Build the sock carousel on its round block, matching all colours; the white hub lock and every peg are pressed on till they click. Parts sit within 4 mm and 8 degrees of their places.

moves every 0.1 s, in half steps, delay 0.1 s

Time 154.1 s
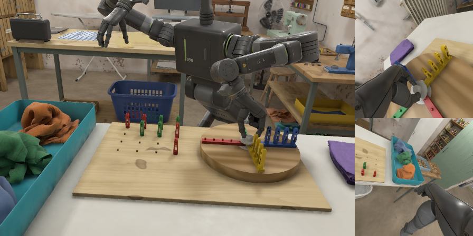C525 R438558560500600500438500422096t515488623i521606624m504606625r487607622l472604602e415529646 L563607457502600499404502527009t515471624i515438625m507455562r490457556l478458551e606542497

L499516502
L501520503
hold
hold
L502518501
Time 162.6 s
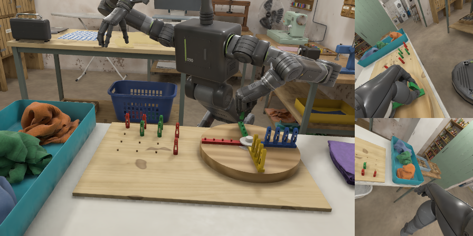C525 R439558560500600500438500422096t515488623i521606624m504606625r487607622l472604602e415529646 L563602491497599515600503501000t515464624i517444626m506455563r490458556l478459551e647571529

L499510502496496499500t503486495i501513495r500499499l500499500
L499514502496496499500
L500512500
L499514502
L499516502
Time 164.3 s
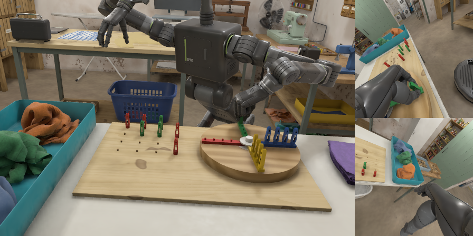C525 R439558560500600500438500422096t515488623i521606624m504606625r487607622l472604602e415529646 L562607491497599513600502507000t517465625i518445626m506455563r490457556l478458551e648572530

L497498501500498500500
L497498501
hold
hold
L497498501500498500500
L495496502500496500500
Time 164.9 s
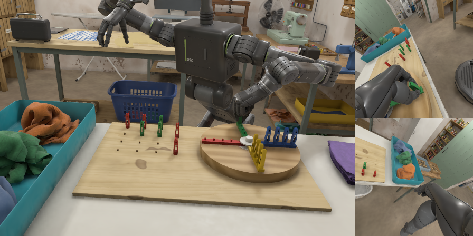C525 R439557560500600500438500422096t515488623i521606624m504606625r487607622l472604602e415529646 L561607491497599513600502509000t517465624i518445626m506455563r490457556l478458551e648572530

L495496502500496500500
Lt502486496
hold
hold
Lt501493498i500507498
Lt499500500i500501500
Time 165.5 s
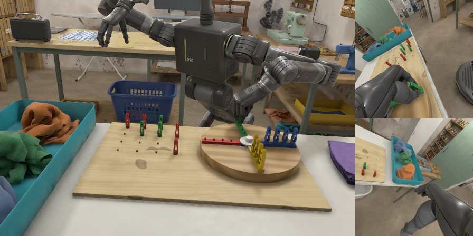C525 R439557560500600500438500422096t515488623i521606624m504606625r487607622l472604602e415529646 L561606491497599513599502511000t517464625i518444626m506455563r490457556l478458551e648572530

Lt500501500i500499500
Lt500502500i500499500
Lt500502499i500498499
Lt500503499i500498499
Lt500508499i499491499m500501504r500501504l500502503
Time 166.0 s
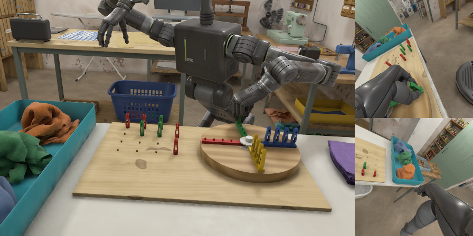C525 R439557560500600500438500422096t515488623i521606624m504606625r487607622l472604602e415529646 L561606491497599513599502511003t516467625i518442626m506455563r490457556l478458551e648572530

Lt499512500i498486500l500501503
Lt499510500m500500506r500502507l501502506
Lm500500506l501501503
Lt500502500i499498500m500500506r500500504
Lm500500505r500500502l500500502
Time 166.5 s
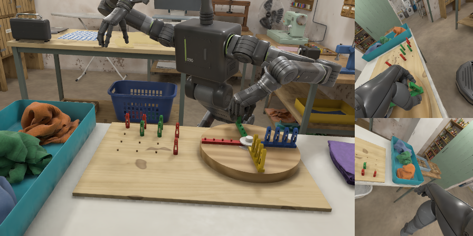C525 R439557560500600500438500422096t515488623i521606624m504606625r487607622l472604602e415529646 L561606491497599513599502511021t515479624i516428626m506456570r490460563l478460556e648572530

Lm500500502r500500502
L499496502m500500502r500500502
Lr500500502l501500502
L499494502
L497486501
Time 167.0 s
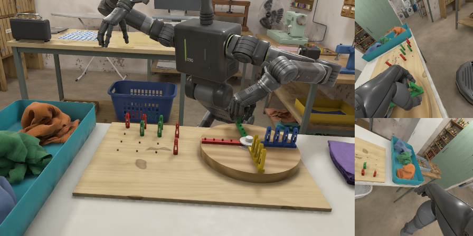C525 R439557560500600500438500422096t515488623i521606624m504606625r487607622l472604602e415529646 L561606491497599513599502511022t515479624i515428626m506457574r490459566l479460559e648572530

L497472501l500501501
L500456500
L500440500
L487428499500496500500
L463424496500488500500
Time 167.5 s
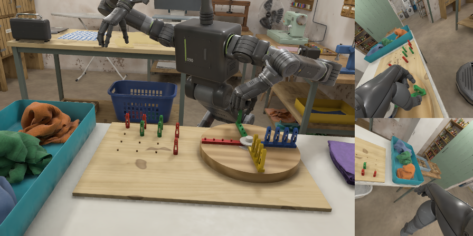C525 R439557560500600500438500422096t515488623i521606624m504606625r487607622l472604602e415529646 L561597491497599513599502511022t515479624i515428626m506457574r490459566l478461560e646569527

L437442492501472498500
L415474487503454499500
L405504485502442501500
L405518485500438500500
L406522486500438500500
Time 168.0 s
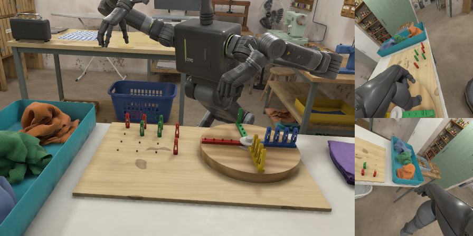C525 R438558560500600500438500422096t515488623i521606624m504606625r487607622l472604602e415529646 L545588488494599513593501538022t515479624i515428626m506457574r490459566l478461560e641561519

L406522486499436502500e434442443
L408522489499436502500e419432439
L408520487499436502500e400426438
L408522487500436500500
L408522487499436502500
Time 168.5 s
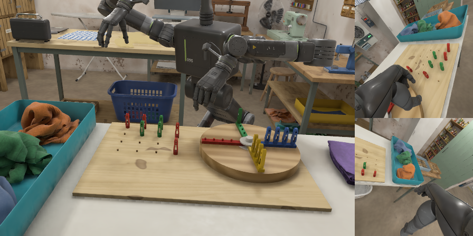C525 R438558560500600500438500422096t515488623i521606624m504606625r487607622l472604602e415529646 L523594485488599509561500579022t515479624i515428626m506457574r490459566l478461560e623546504

L408522487499436502500
L408520487499438502500
L410518487499446502500e354470478
L420518489499462502500
L437516492500476500500
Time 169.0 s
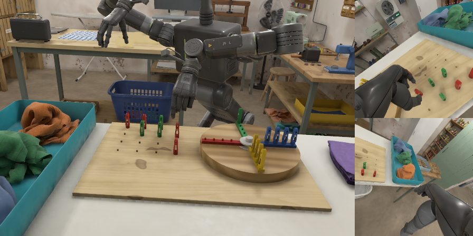C525 R438558560500600500438500422096t515488623i521606624m504606625r487607622l472604602e415529646 L500600481485599502514500599022t515479624i515428626m506457574r490459566l478461560e588535494

L457518494500488500500
L475514497
L490506498499498502500
hold
hold
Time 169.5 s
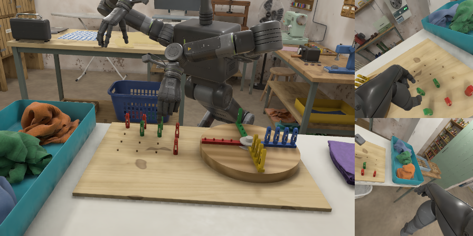C525 R438558560500600500438500422096t515488623i521606624m504606625r487607622l472604602e415529646 L489604479484599500503500600022t515479624i515428626m506457574r490459566l478461560e574535493

hold
hold
hold
L504498501
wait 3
L504518501500502500500t500498500i500503500
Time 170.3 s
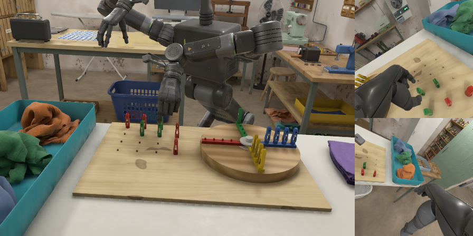C525 R438558560500600500438500422096t515488623i521606624m504606625r487607622l472604602e415529646 L490604479484599500503500600022t515479624i515428626m506457574r490459566l478461560e574535493

L504540500t500496500i500505500
L504554500t500496500i500505500
L502552501t500496500i500506500e487522495
L499540502t500497500i500506500
L501526503t500497500i500506500
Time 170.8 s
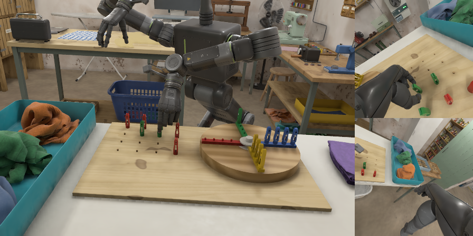C525 R438558560500600500438500422096t515488623i521606624m504606625r487607622l472604602e415529646 L490614479484599501504500600014t515475624i515434626m506457574r490459566l478461560e573540492

L502514501t500497500i500506500
L502506501t500496500i501506500
Li501506500
Lt500496500i501506500
Lt500496500i500503500
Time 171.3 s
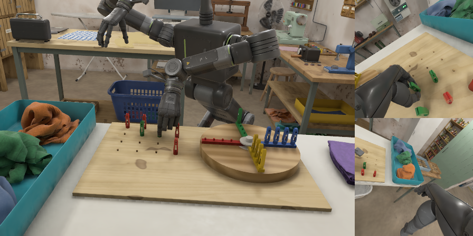C525 R438558560500600500438500422096t515488623i521606624m504606625r487607622l472604602e415529646 L490617479484599501503500600005t515470624i516442626m506456574r490459566l478461560e572542492

L501496503t500496500i500501499
L501484503t500496500
L504466501500502500500t500496500
L510442502500508500500t500498499i501505499
L521430502500514500500t500494498i501510497m500500498r500500498l501499498e544468509
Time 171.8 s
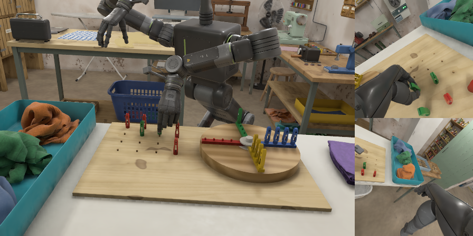C525 R438558560500600500438500422096t515488623i521606624m504606625r487607622l472604602e415529646 L490613479484599501504500600001t516466625i516442626m506456574r490459566l478461560e573540492

L546426503498532499500t500490496i502515495m500500497r500500497l501500497e584474510
L573436506498548499500t501488496m500500497e625488516
L592456507500560500500t501487496m500500497r500500497l501500497e654512524
L601476506500564500500m500500497r500500497e659534534
L603490507499566502500m500500497l501500497e656552546
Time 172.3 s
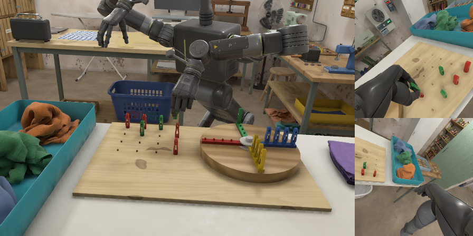C525 R438558560500600500438500422096t515488623i521606624m504606625r487607622l472604602e415529646 L507598480486599506543501590000t515466624i516445625m506456570r490459562l479461556e604539497

L604498510499566502500m500500497r500500497l500500498
L602500509500568500500
L600500508498568499500t502488496m500500497r500499497l500500498
L600500508498568499500
L602500509499566502500
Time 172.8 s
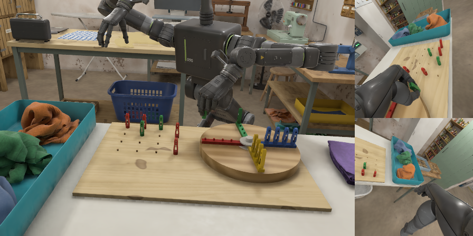C525 R438558560500600500438500422096t515488623i521606624m504606625r487607622l472604602e415529646 L533599482490599512585502553000t515465624i516445625m506456566r490459558l479461553e633555511

L604500510500566500500m500500497r500499498l500499499
L604502510500562500500
L598502509500550500500
L583502508501534498500
L560510507499518497500m500499499r499499499l500499499
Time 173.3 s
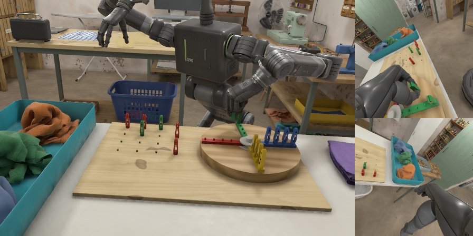C525 R439558560500600500438500422096t515488623i521606624m504606625r487607622l472604602e415529646 L556599484494599515599504512000t515465624i516445625m506456563r490458557l479460552e644565523

L537518504e510522519
L516514502
L504504501501502498500
L499500502
hold
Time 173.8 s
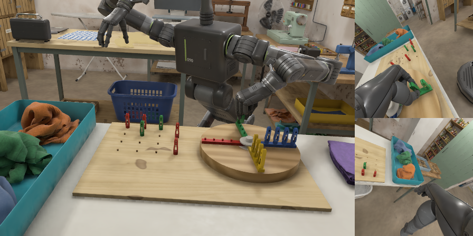C525 R439557560500600500438500422096t515488623i521606624m504606625r487607622l472604602e415529646 L561602484496599515600503508000t515465624i516445625m506455563r490457556l478459551e645568525

hold
hold
hold
L497496503
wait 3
L497504501503504497500
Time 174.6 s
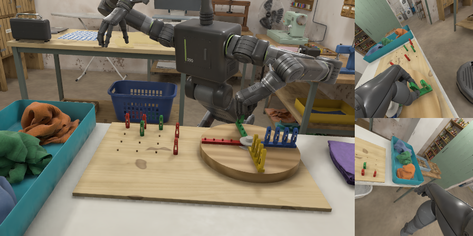C525 R439558560500600500438500422096t515488623i521606624m504606625r487607622l472604602e415529646 L561602485496599515600503508000t515465624i516445625m506455563r490457556l478459551e645568525

L496510499506508496500
L496514499505508498500
L498512499
L499514502
L501516503
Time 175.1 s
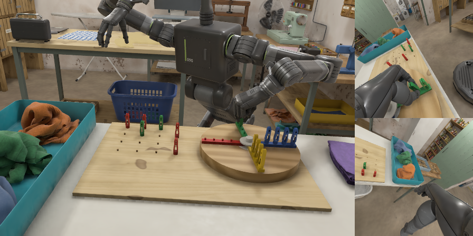C525 R438558560500600500438500422096t515488623i521606624m504606625r487607622l472604602e415529646 L561605484498598518600501504000t516465624i516445625m506455563r490457556l478459551e644566523

L501520503
L501524503
L502522501501500498500
hold
hold
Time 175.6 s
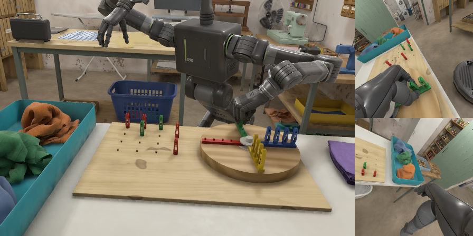C525 R439558560500600500438500422096t515488623i521606624m504606625r487607622l472604602e415529646 L561607484498598518600501504000t516465624i516445625m506455563r490457556l478459551e644566523

L501506503
L502498501
L506496502501506498500
L508498501500510500500
L510498502500514500500
L512498503500514500500
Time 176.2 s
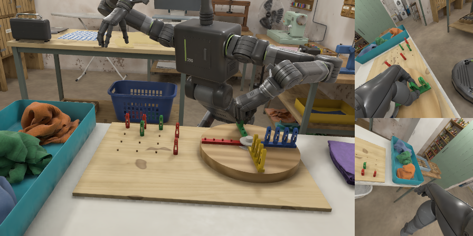C525 R438558560500600500438500422096t515488623i521606624m504606625r487607622l472604602e415529646 L561607484499598518600501500000t516465624i516445625m506455563r490457556l478459551e644566523

L512498503500514500500
L511498500500512500500
L506498500500508500500
hold
hold
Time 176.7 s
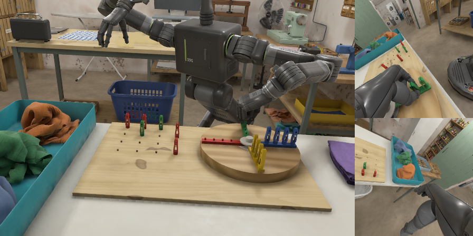C525 R439557560500600500438500422096t515488623i521606624m504606625r487607622l472604602e415529646 L564607484501598518599501490001t516465624i516445625m506455563r490457556l478459551e643565522

hold
L495498502498494499500
L490498503500490500500
L490498503500486500500
L490498503500486500500
L493498501
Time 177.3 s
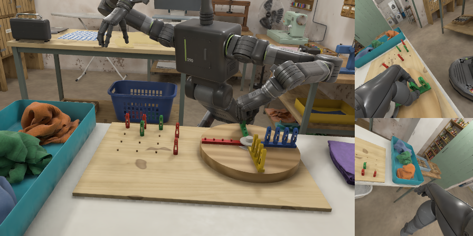C525 R439557560500600500438500422096t515488623i521606624m504606625r487607622l472604602e415529646 L563607484500598518600501496001t516465624i516445625m506455563r490457556l478459551e644565523

hold
hold
hold
Lt501494498i501506498
Lt499500500i500501500
L499496502t500501500i500499500
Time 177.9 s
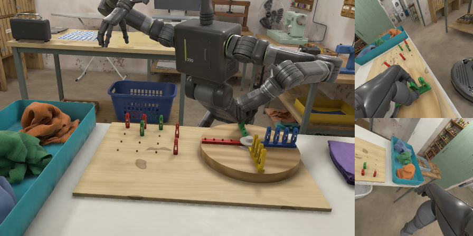C525 R439557560500600500438500422096t515488623i521606624m504606625r487607622l472604602e415529646 L562607484499598518600501499001t516466624i516445625m506455563r490457556l478459551e644565523

Lt500501500i500498500
L499494502t501502500i500498500
L499490502t500503500i499497500
L499478502t500509500i499489500m500501504r500500503l500500502
L499464502t499512500i499486500r500501504l500501503
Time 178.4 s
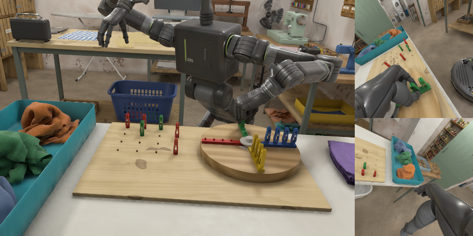C525 R439558560500600500438500422096t515488623i521606624m504606625r487607622l472604602e415529646 L562606484499598518600501499005t516469624i516442626m506455563r490457556l478459551e644565523

L499442502t500508500m500501508l501502506
L495428502500498500500m500500505r500502506l500501504
L470422505500488500500i500498500m500500504l500500503
L440428510500476500500m500500502r500501505l500500503
L415456513501458498500m500500502r500500502l501500502
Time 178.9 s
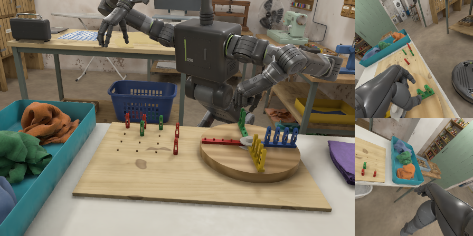C525 R439557560500600500438500422096t515488623i521606624m504606625r487607622l472604602e415529646 L559591485498598518600501504021t515479624i515428626m507456571r490460564l478460557e642562520

L404486513499444497500m500500502r500500502
L402506514498436499500m500500502l501500501
L403512515497434501500m500500502
Re501500498 L406514514499434502500e456454460
L406516514499434502500
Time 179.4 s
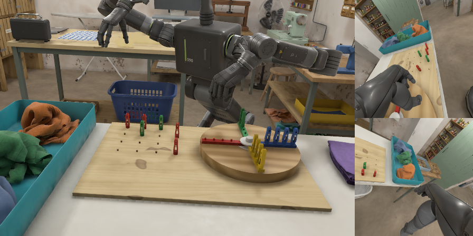C525 R438558560500600500438500422096t515488623i521606624m504606625r487607622l472604602e415529646 L536589488492599515587500550021t515479624i515428626m507456573r490460566l479461559e634554512

L406514514497432501500
L406516514498432499500
L404514513498432499500
L404514513500434500500e350424450
L403514515499434502500e334434463
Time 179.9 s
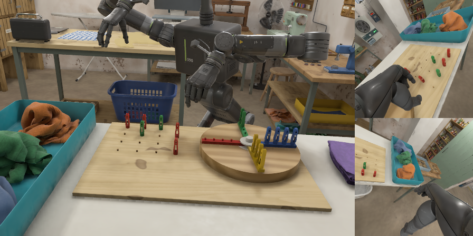C525 R438558560500600500438500422096t515488623i521606624m504606625r487607622l472604602e415529646 L513593490486599508547500588021t515479624i515428626m507456574r490460566l479461559e606537498

L405516516497436501500e328450476
L415526513498448499500e346474487
L431534511500464500500e377496496
L457540506500480500500e419510498
L479536504500490500500e454516497
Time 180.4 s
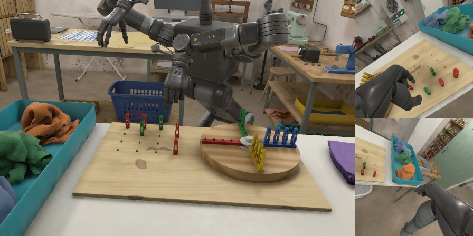C525 R438558560500600500438500422096t515488623i521606624m504606625r487607622l472604602e415529646 L492600493485599501506500600021t515479624i515428626m507456574r490460566l479461559e572531495

L495522502e482512497
Le496504499
hold
hold
hold
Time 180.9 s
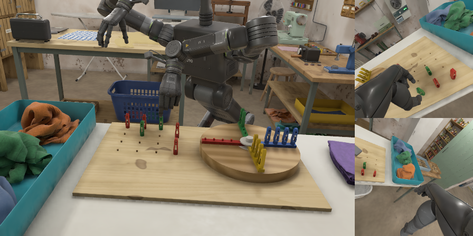C525 R438558560500600500438500422096t515488623i521606624m504606625r487607622l472604602e415529646 L490604493485599500503500600021t515479624i515428626m507456574r490460566l479461559e570532495

hold
hold
L503498499
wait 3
L502520501499500502500t500496501i500506500
L502540501499502502500
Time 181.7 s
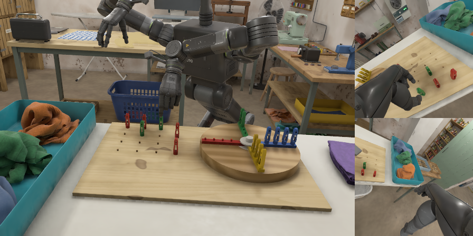C525 R438558560500600500438500422096t515488623i521606624m504606625r487607622l472604602e415529646 L490604493485599500503500600021t515479624i515428626m507456574r490460566l479461559e570532495

L504554501t500496500i500506500
L502550501t499494500i500506500
L502540501t499494500i500506500e486518497
L502526501i500506500
L502512501t500495500i501506500
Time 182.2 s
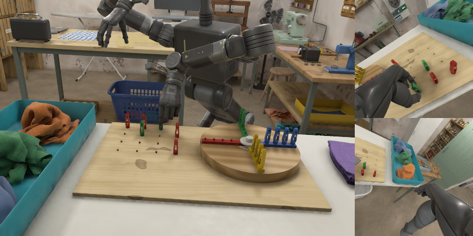C525 R438558560500600500438500422096t515488623i521606624m504606625r487607622l472604602e415529646 L490615493484599500504500600009t515471625i515438626m507456574r490460566l479461559e568538493

Lt500494500i501506500
L502500501t500494500i501506500
Lt500494500i500502500
Lt500497499i500504499
Lt501493497i501509496m500500499r500500499l500500499
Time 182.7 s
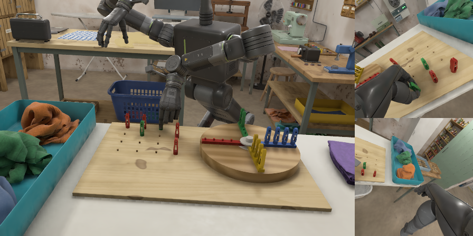C525 R438558560500600500438500422096t515488623i521606624m504606625r487607622l472604602e415529646 L490617493484599500504500600001t515465625i516442627m507456574r490460566l479461559e568539493

L502484501t501488496i502514495m500500497r500500497l500500497
L509470499t502487495i503515494l501500497
L532462496500508500500m500500497r500500497
L560466490500518500500m500500497r500500497l501499498
L583472482500536500500i502513495m500500497l501500498e631496506
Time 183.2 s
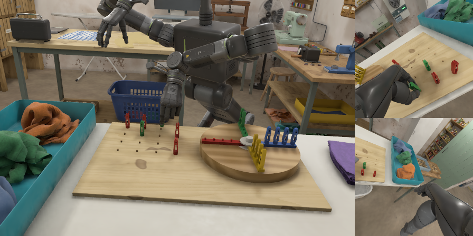C525 R438558560500600500438500422096t515488623i521606624m504606625r487607622l472604602e415529646 L492613493484599501506500600000t515465624i517444626m507456571r490460563l479461556e571537493

L594478480500552500500m500500497r500500497l500500498e664510517
L596482481500562500500m500500497r500500497l500500498e680536530
L594486482500566500500e675566543
L590484480500566500500m500500497r500499497l500499498e658568557
L587484481498564499500e631558566
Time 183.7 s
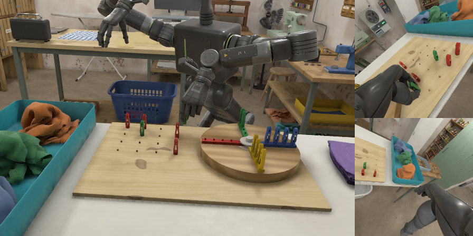C525 R438558560500600500438500422096t515488623i521606624m504606625r487607622l472604602e415529646 L514608488486599507546500589000t515465624i517445626m507456566r490460559l479460553e609543498

L585482482497562501500
L582484484497562501500t502487496m500499498r500499499l500499499
L583484482500562500500
L585484482498564499500
L587484483498566499500r500499499
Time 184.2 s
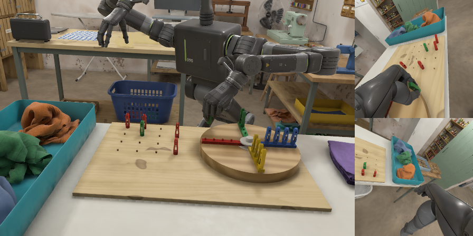C525 R438557560500600500438500422096t515488623i521606624m504606625r487607622l472604602e415529646 L537604483491599513587501549000t515465624i517445626m507455563r490459557l478459551e637559515

L588482484499566502500
L588482484500558500500
L586484485500544500500
L567494488501528498500
L546508493501514498500
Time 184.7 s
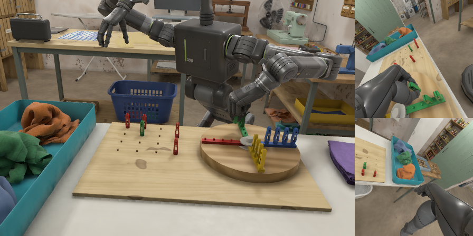C525 R438558560500600500438500422096t515488623i521606624m504606625r487607622l472604602e415529646 L558600478496599515600503506000t515465624i517445626m507455563r490458556l478458551e642563520

L522514498
hold
hold
hold
hold
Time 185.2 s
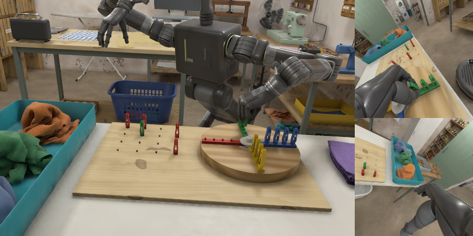C525 R439558560500600500438500422096t515488623i521606624m504606625r487607622l472604602e415529646 L563602477497599515600502502000t515465624i517445626m507455563r490458556l478458551e643564521

hold
hold
L497496503t503487496r499499499
hold
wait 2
L499504502497500501500
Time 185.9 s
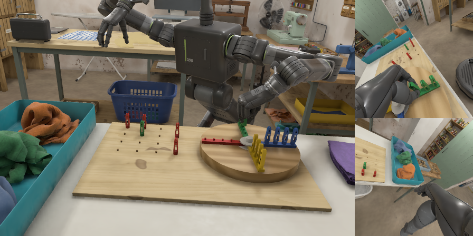C525 R439558560500600500438500422096t515488623i521606624m504606625r487607622l472604602e415529646 L562602477498599515600502502000t516465624i517445626m507455563r489457556l478458551e642564521

L500510500495498502500
L502512501
L501512503
L499512502
L499516502
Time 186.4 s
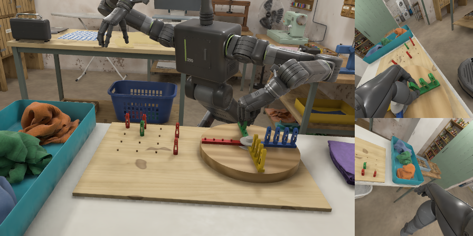C525 R439557560500600500438500422096t515488623i521606624m504606625r487607622l472604602e415529646 L563605477496599513600503503000t516465624i517445625m507455563r489457556l478458551e643565522

L499520502
L499524502
L499522502
hold
hold
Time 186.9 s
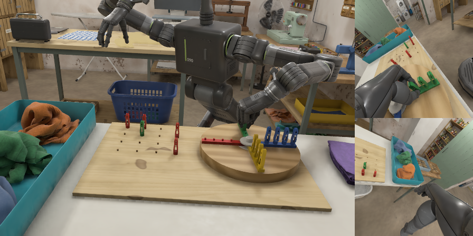C525 R439557560500600500438500422096t515488623i521606624m504606625r487607622l472604602e415529646 L562607477496599513600504503000t516465624i517445625m507455563r489457556l478458551e643565522

L499506502501500498500t501493498i500506498
L499498502t501500500i500501500
L499496502t500501500i500499500
Lt500502500i500498500
L499496502t500502500i500498500
L499492502t500503500i500497500
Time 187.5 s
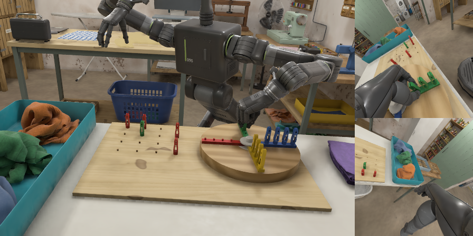C525 R438558560500600500438500422096t515488623i521606624m504606625r487607622l472604602e415529646 L562607477497599513600503503004t516468624i517443626m507455563r489457556l478458551e643565522

L499478502t500508500i499490500m500502503r500501504l501502502
L499462502t500512500i499486500m500502505l501502503
L499440502t500509500m500501507r500502507l501502505
L495422502500498500500i499493500m500500506
L471412503500492500500m500499506r500500503
